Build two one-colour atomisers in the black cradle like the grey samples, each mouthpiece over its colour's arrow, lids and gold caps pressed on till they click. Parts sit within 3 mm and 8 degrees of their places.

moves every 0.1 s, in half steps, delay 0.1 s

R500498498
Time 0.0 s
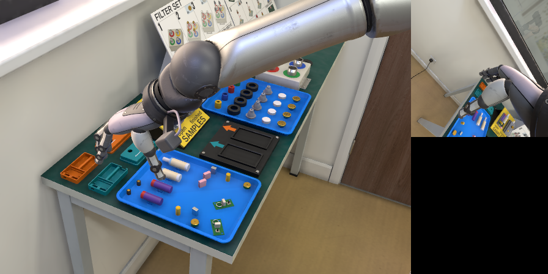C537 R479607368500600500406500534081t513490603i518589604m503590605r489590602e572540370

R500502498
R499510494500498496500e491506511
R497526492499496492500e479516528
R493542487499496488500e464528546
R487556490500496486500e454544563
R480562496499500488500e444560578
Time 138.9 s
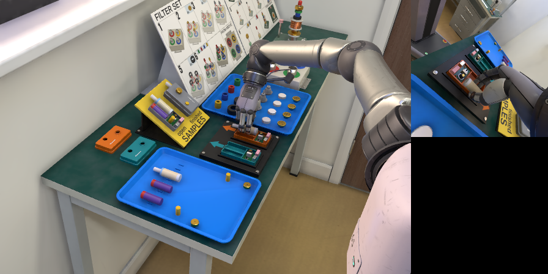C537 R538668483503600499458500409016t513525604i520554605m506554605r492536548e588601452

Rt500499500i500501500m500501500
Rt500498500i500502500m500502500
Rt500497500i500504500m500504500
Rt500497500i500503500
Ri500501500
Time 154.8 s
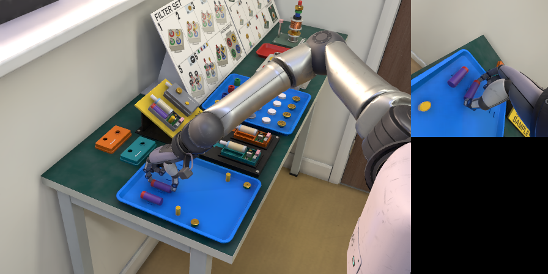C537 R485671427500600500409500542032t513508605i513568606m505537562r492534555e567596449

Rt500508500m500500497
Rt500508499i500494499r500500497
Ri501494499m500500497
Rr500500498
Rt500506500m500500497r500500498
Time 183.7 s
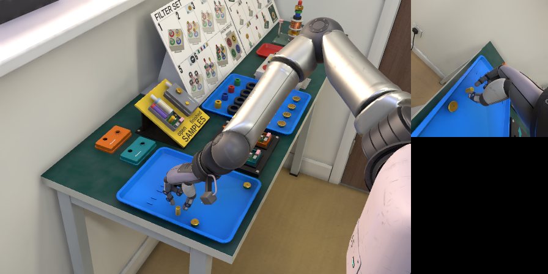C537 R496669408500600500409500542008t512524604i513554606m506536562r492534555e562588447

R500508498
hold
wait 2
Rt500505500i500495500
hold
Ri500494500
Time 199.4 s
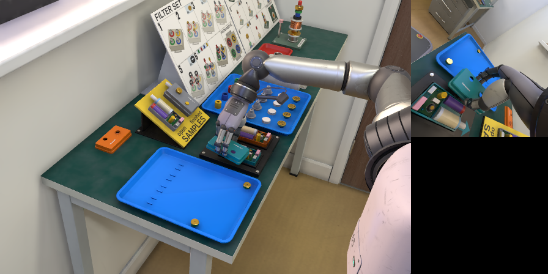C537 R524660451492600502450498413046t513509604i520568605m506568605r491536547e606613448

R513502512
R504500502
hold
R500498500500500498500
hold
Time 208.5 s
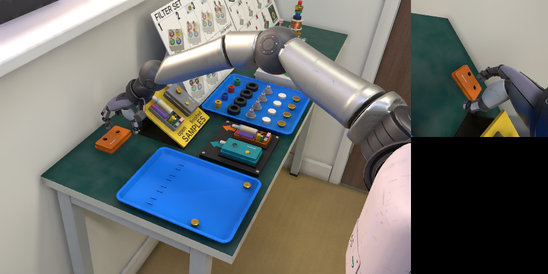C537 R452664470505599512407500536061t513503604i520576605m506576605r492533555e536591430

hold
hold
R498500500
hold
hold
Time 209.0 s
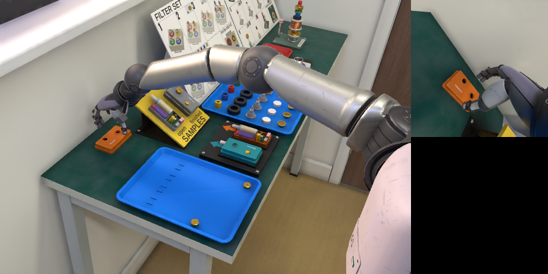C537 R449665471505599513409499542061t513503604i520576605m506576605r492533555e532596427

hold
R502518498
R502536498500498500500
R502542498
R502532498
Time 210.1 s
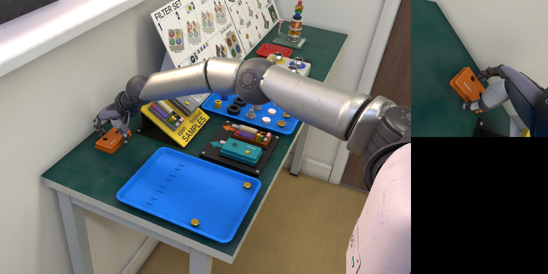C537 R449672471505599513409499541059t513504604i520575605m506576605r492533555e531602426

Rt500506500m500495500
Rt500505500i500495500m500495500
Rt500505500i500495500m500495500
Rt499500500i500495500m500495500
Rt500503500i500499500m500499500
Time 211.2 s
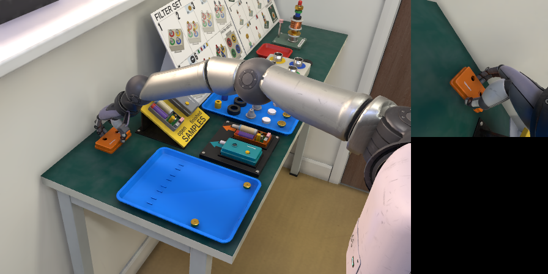C537 R449672471505599513409499541046t513511605i520569605m506569605r492534552e531602426

hold
Ri500495500r500500498
hold
R500496498
R500486498r500501498
R500470498
R502442498
R502416498
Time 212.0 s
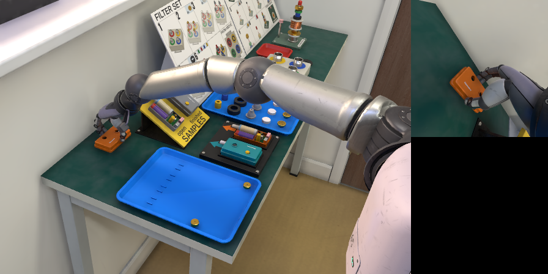C537 R449670471505599513409499541046t513511605i520569605m506569605r492535548e532598427

R502398498t500509499r500501499
R505390495
R517386480500494500500
R533386462500486500500e556398519
R560396435500472498500
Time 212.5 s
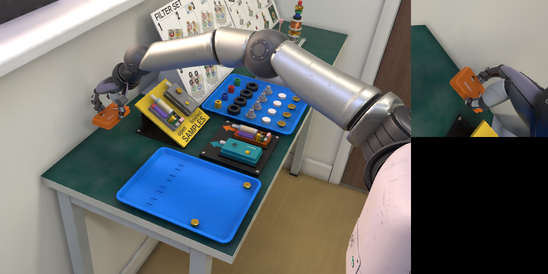C537 R449651470504599513408499540046t513511605i520569605m506569605r492536547e535585428

R585414411502460498500
R611442398502448498500
R627468396502440498500
R634486407502436498500e655478553
R630496423502436498500
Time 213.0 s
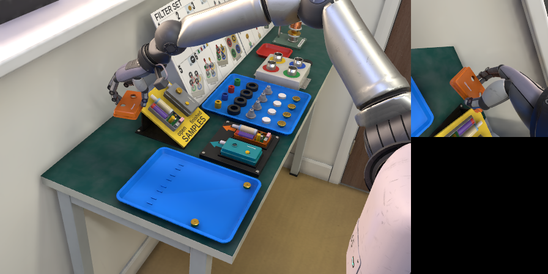C537 R467634454500599516401498512046t513511605i520569605m506569605r492536547e558563433

R601498448500448500500
R570500468500462500500
R548500484500474498500
R539502491500478498500
R537502492500480498500e546544522
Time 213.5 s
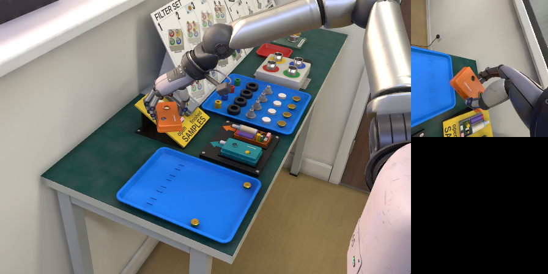C537 R488634443494598517403498477046t513511605i520569605m506569605r492536547e583567443

R534504482500476498500e550596538
R541500493500476500500e555672549
R561496509502470500500
R585496526504464502500e557722509
R604498537504452502500e552678484
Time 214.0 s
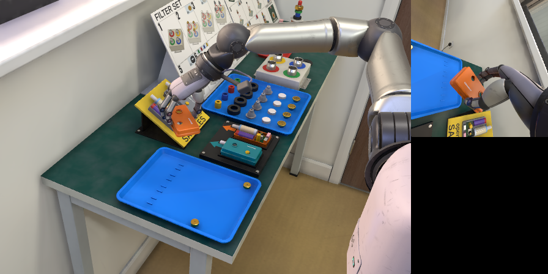C537 R496634442492598516409499459046t513511605i520569605m506569605r492536547e594593451

R619502552504444500500e556618472
R626504575504438500500e553562474
R630510596502436500500e547522481
R620524607502438500500
R604542609502444500500
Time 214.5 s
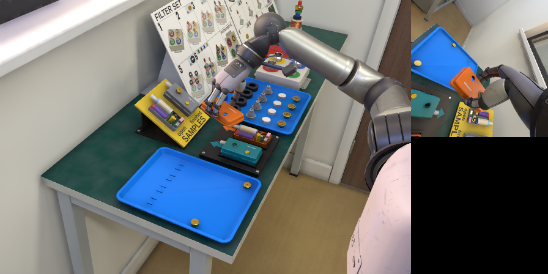C537 R523635457483598512435498424046t513511605i520569605m506569605r492536547e607619446

R579566594502456500500e508486501
R554586569502468500500
R531594542502482500500
R514592520
R505574507
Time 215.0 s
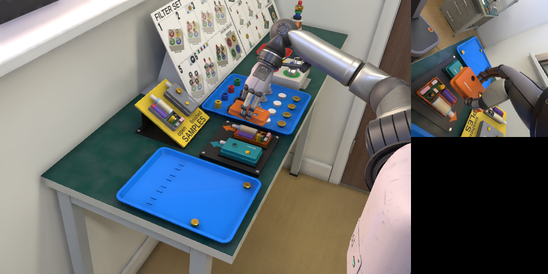C537 R537649473479598508457498410046t513511605i520569605m506569605r492536547e609618446

R500552500
R498530498
hold
R500504498
R500500498
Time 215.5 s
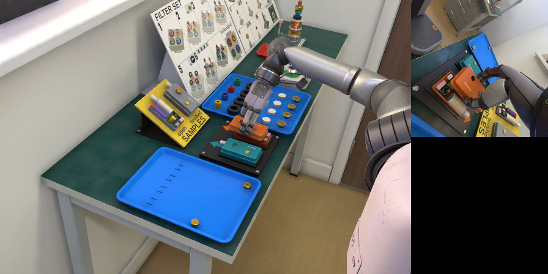C537 R538660474479598508458499409046t513511605i520569605m506569605r492536547e609619445

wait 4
R498498498
R496498498
hold
hold
hold
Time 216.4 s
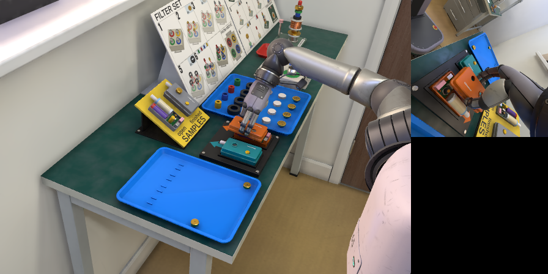C537 R537661474479598508458499409046t513511605i520569605m506569605r492536547e609619445

R515502508
R528504515500498502500
R532510518
R523514513
R513518508
R504520502
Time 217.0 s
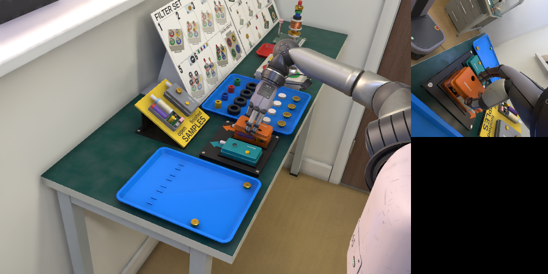C537 R542662477478597508459498409046t513511605i520569605m506569605r492536547e610620445

R498514500
R494508499500500498500
R492504497497500494500
R494504499495500489500
R496506500495500487500
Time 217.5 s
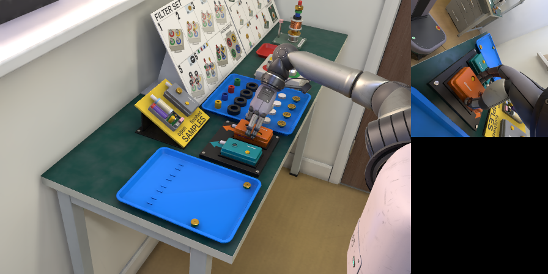C537 R542665478480598507459498409046t513511605i520569605m506569605r492536547e610620445

R498508500
R498506498498502496500
R500502498
hold
hold
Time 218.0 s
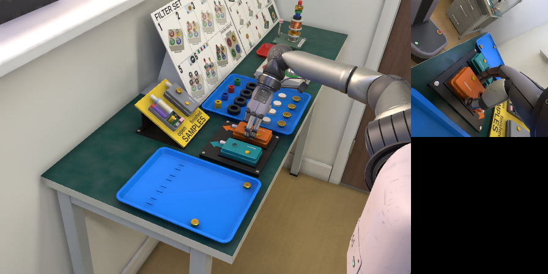C537 R541667478485599505458498409046t513511604i520569605m506569605r492536547e607617447

R500506498t501515498i500493500m499493499r500500501
R500512498502500500500t501523496i499489499m499489498
R500518498t502524495i499488499
R500524498t502524495i499488499m500488498
R500530498e498510498
R500534498r500501499
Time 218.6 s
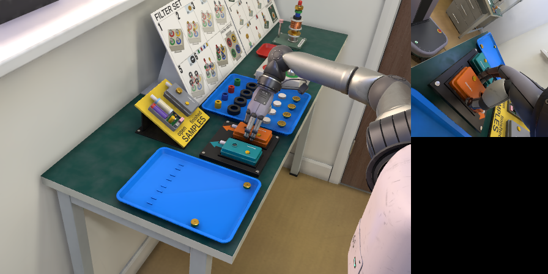C537 R542667477484599506458499409044t512511604i520568605m505568605r492536547e607617447

R500536500
R500534500
R500534500
R500532500
R500522500
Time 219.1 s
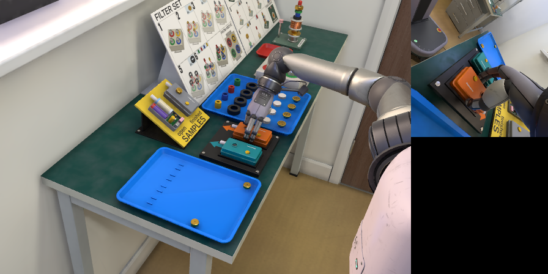C537 R541668477484598506458499409045t511510604i519568605m505567604r492537547e607618447

R500512502
R500506500
R500498500
R500496500
R500494498
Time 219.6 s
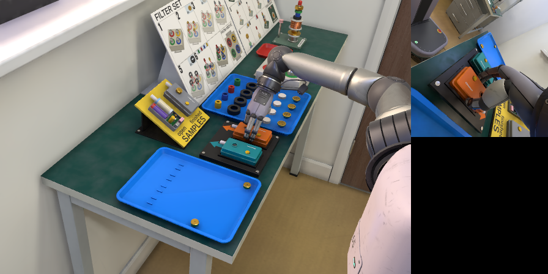C537 R541668478485599506458499409044t512511604i520568605m505568605r492537547e607618446

R500494498
hold
hold
R498496498
hold
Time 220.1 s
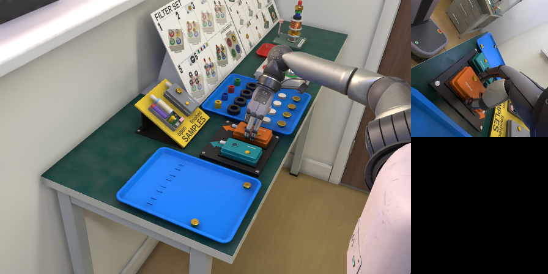C537 R542667478485599506458499409044t512511604i520568606m505568605r492537547e607618446

hold
hold
R500502498
R500506498
R500506498
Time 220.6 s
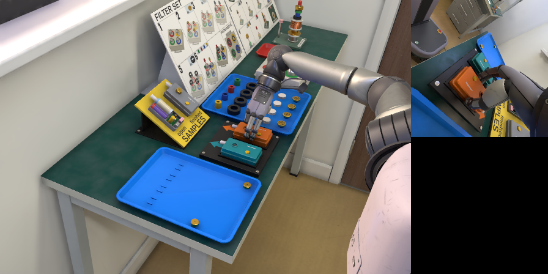C537 R542667478485599506458499409044t512511604i520568606m506568605r492537547e607618446

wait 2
Rt501518497i499491499m500491498
Rt500506500i500497500m500497500
Rt500499500i500501500m500501500
Rt500498500i500502500m500502500
Rt500497500i500503500m500503500
Rt500496500i500504500m500504500
Rt501494500i500507500m500505500r500499504
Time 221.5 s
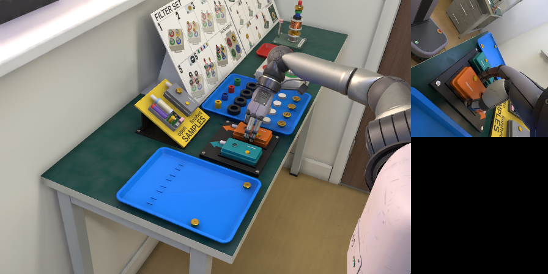C537 R542668478485599506458499409051t512508604i520571606m506571605r492537547e607618446

Rt501496500m500503500r500497505
Ri500501500r500498506
Rr500499505
hold
R498492498t500501500r500500502
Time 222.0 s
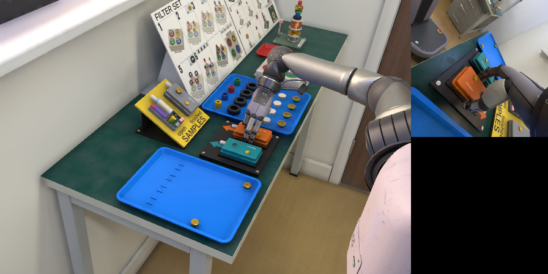C537 R542668478485599506458499409059t513503604i520575606m506575605r492534554e607618446

R500482498
R500468498r500500501
R500462498
R498470498
hold
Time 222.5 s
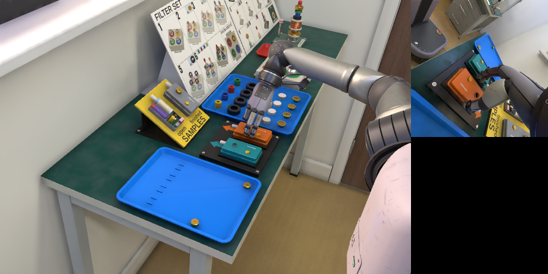C537 R542663478485599506458499409058t513504604i520575606m506575605r492534555e608617446

hold
R500498498
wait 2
Rt500499500m500499500
Rt500496500i498504500m499489497
Rt500491500i496509500m498472484
Rt500488499i494512498m499466469
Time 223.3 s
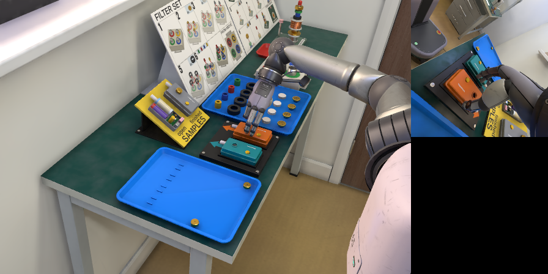C537 R542662478485599506458499409058t513503604i520576606m505572605r492534555e608617446

Rt500489499i495509498m501474466
Rm501489476
hold
Rm500499495
Rm500500496
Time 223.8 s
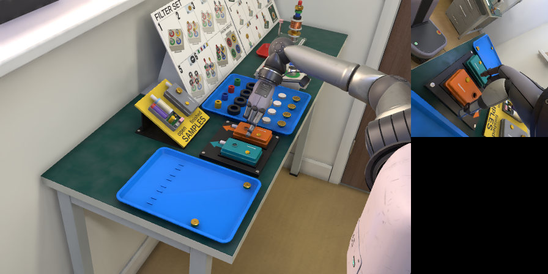C537 R542662478485599506458499409061t513489603i513589604m505537566r492534555e608617446

hold
hold
R496492481498508498500t500507501i499493501
R493486461498518498500t500516501i499483501
R487482426497534494500t500515501
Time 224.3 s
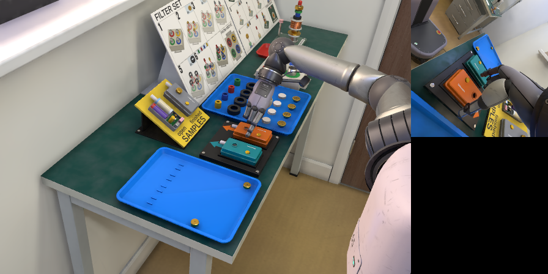C537 R541662476486599506456499410055t513493604i513584605m505537563r492534555e609619445

R483482391495550491500t500512500i500487500e560554455
R478488360491568489500t500512500i500487500e569558442
R475496342489576489500t500514500i500487500e568552438
R475512342487576490500t500512500i500490500e559540441
R475528354487570492500t500508500i500495500e548528449
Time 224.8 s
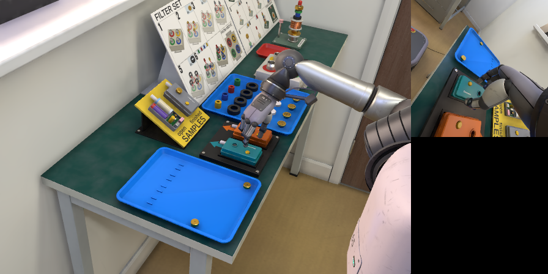C537 R538660454495600506426500432025t513513605i512563605m505537563r492534555e620628437

R481532387488554497500t500500499i501497500e535518462
R485528422492538499500t500507498i501489498m500500498r500500499e523512475
R491516457494520499500t500501500i500498500m501500500r500499500
Rt501509498i501492498m500500499r500500499
Rt500499501i500505501m500500501r500500501
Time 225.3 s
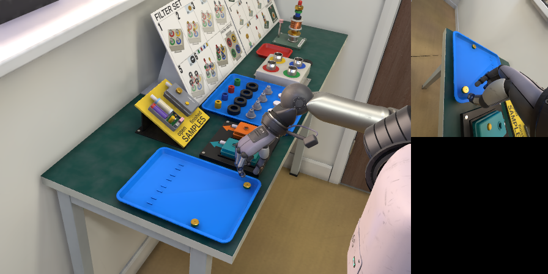C537 R535665432500600500407500464010t513522603i513553604m505537561r492534555e628632429

hold
R500500498i499505501
hold
R500512498
R498530500
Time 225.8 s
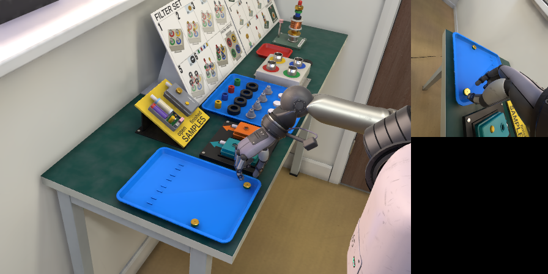C537 R535666431500600499406500465013t513521604i513557605m505537562r492534556e628632429

R498542500
R500538500
R500526498
hold
hold
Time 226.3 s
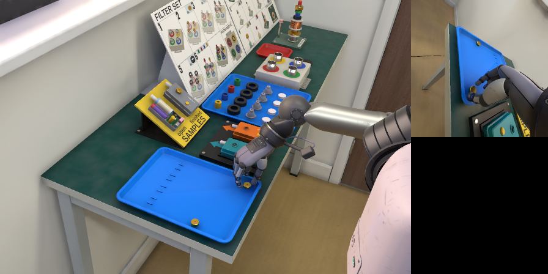C537 R535672431500600499406500465011t513523604i513557605m505537562r492534556e628632429

Rt500497500
hold
Rt500496501
Rt500501501i500497500
Rt500502501i500496500
Rt500504500i500496500
Rt500504500i500496500
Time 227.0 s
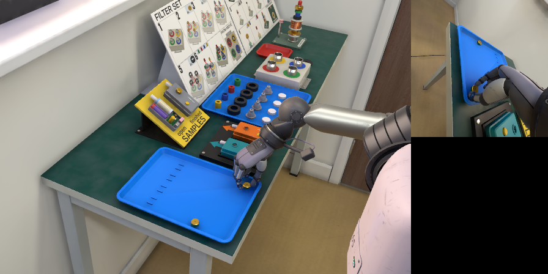C537 R535673431500600499406500465008t513525604i513555605m505537562r492534556e628632429

Rt500501500i500499500
Rt500504499i501496499m500500499r500500499
Rt500505498i501494498m500500497r500500497
Rt500506498i501493498
Rm500500497
Ri500495499m500500497r500500498
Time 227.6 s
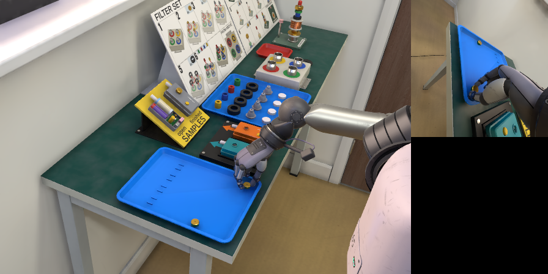C537 R535673431500600499406500465006t513526604i513553605m505537560r492534553e628632429

Rr500500498
Rm500500498r500500498
hold
R498492500
R498478500i501494498m500500499r500501499e498504500
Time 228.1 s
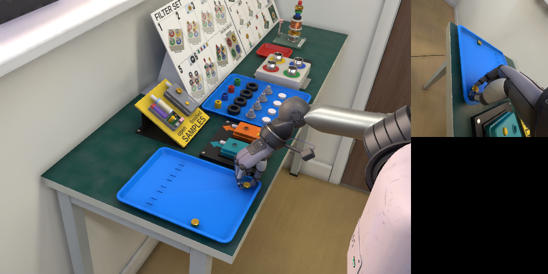C537 R535673431500600499406500465006t513527604i513553605m505537557r492534551e628632429

R499454508502506500500e498502500
R499430524500514500500e493498505
R501422557500528500500e495494507
R503434595500544500500e493496509
R507458630500560500500e493498507
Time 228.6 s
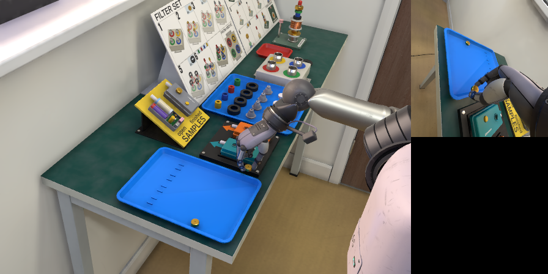C537 R535660440500600500402500479006t513527604i513553605m505537556r492535550e627631430

R508480654500572502500e489498511
R507500660502576502500e486496514
R508514654502574502500e482496518
R505520627502562502500e482494518
R505522593502546500500e484496514
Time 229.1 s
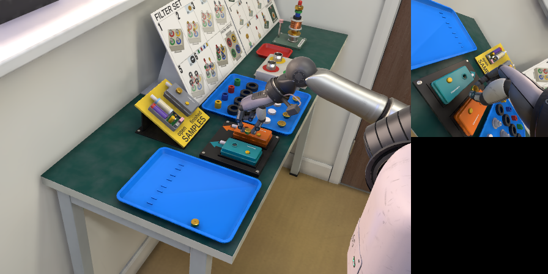C537 R536660472498600499405498530006t513527604i513553605m505537556r492535550e624631433

R501516557502528500500
R501510528
hold
hold
hold
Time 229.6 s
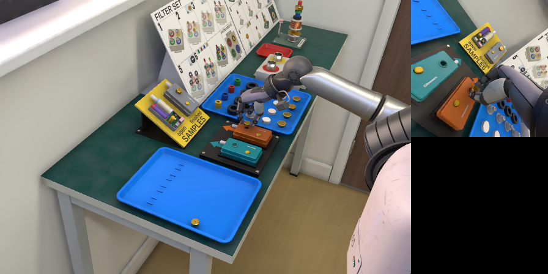C537 R537662480498600500409498542006t513527604i513553605m505537556r492535550e623630434

R498498498502500500500
hold
hold
R498504498
R498508498
R498512498498500498500
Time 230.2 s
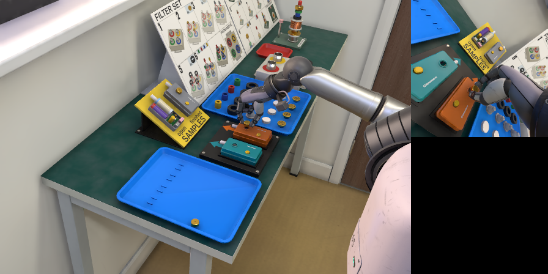C537 R537662479498600501409497542006t513527604i513553605m505537556r492535550e623630434

R498512498
hold
Rt502506499
hold
hold
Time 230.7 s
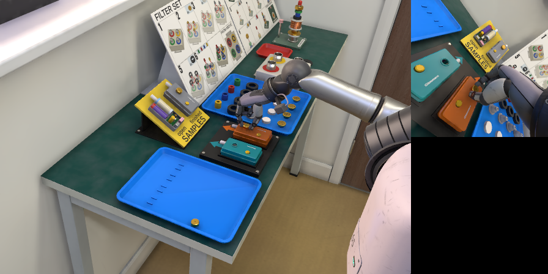C537 R537664479499600500409499542006t513526604i513553605m505537556r492535550e623630434

Rt500503499i500497499
Rt499500500i500500501
Rt499498500i500502500
Rt499498500i500502500
hold
